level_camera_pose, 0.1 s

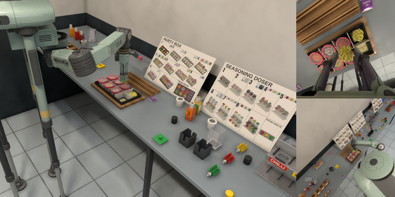R -96 693 1263, 0 100 0, 23 0 -97, 45. Base. Camera 819, 4 55 83, 100 -7 0
R476673566500600500523500403045 B500500500

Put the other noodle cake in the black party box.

R477675554500600500507500400043
